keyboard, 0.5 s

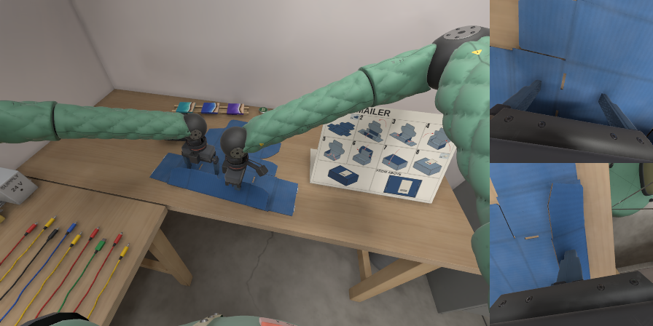R -24 606 431, 0 100 1, -24 1 -97, 0. L -166 645 545, 0 100 0, 95 0 -30, 110. Base. Head 2 48. Camera 659, 0 75 67, 100 0 0

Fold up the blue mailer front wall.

R> a1 r8 s67 i5 q33 l4
